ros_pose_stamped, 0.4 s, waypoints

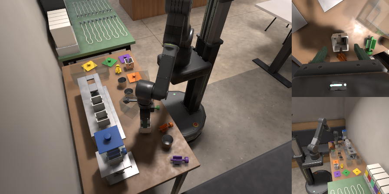R 460 352 115, 1 -1 -100, -37 -93 1, 83. Base. Camera 652 853 912, -24 -61 -76, -92 39 -1
pose: {position: {x: 0.4603, y: 0.3517, z: 0.1151}, orientation: {x: 0.982, y: -0.190, z: 0.007, w: 0.005}}
gripper: {position: 0.0825}
base: {forward: 0.0000, left: 0.0000, turn_left: 0.000}

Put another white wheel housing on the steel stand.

pose: {position: {x: 0.4595, y: 0.3520, z: 0.0584}, orientation: {x: 0.981, y: -0.192, z: 0.001, w: 0.002}}
base: {forward: -0.0001, left: 0.0002, turn_left: 0.000}
